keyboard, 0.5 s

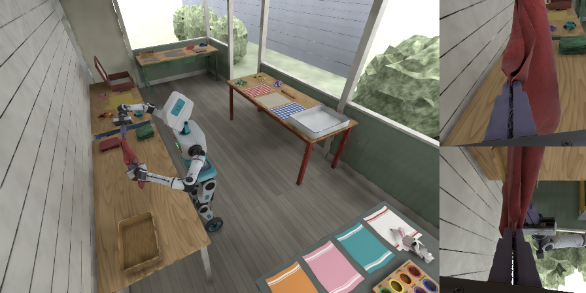R -768 936 1274, 17 51 -85, 98 0 19, 3. L -711 1077 1112, -65 34 68, 72 0 69, 3. Base. Camera 1506, -3 64 77, 100 5 0

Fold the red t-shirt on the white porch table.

R> a25 f29 w27 i2 q10 j1 z2 L> d15 r51 s18 k6 e12 l5 x3
